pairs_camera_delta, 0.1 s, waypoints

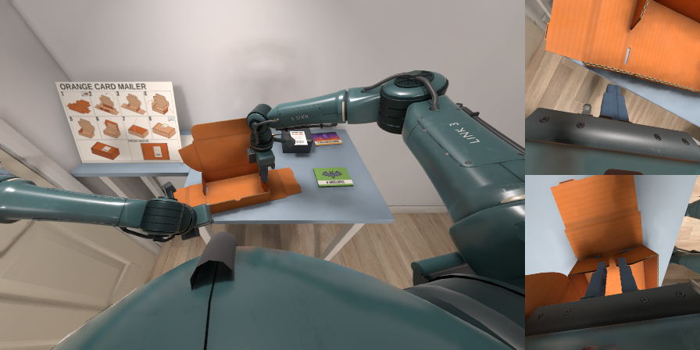R 2 1 605, 3 71 70, 26 67 -69, 21. L -184 141 526, 1 30 95, 96 -28 8, 0. Base. Head -11 49. Camera 516, 0 -66 -75

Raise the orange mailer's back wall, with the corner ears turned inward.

R: position x=+2 y=+6 z=+6 rotation rx=-0.3 ry=+0.3 rz=-0.3 grip=+2 | L: position x=-20 y=-8 z=+8 rotation rx=-0.1 ry=+0.0 rz=+0.0 grip=+1 | base forward=+0 left=-1 turn_left=+0.0 | head pan=-0.1 tilt=-0.1
